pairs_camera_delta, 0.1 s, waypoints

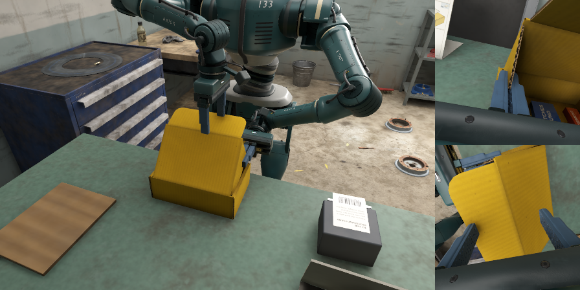R -11 -65 769, 1 83 55, -40 51 -76, 88. L 68 44 805, -37 57 -73, -93 -19 32, 2. Base. Camera 592, 0 -84 -55

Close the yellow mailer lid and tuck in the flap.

R: position x=+2 y=+22 z=+17 rotation rx=-0.9 ry=+0.0 rz=+0.5 grip=-12 | L: position x=-1 y=-2 z=+2 rotation rx=+1.0 ry=+0.2 rz=+0.9 grip=-2 | base forward=+0 left=+0 turn_left=+0.0
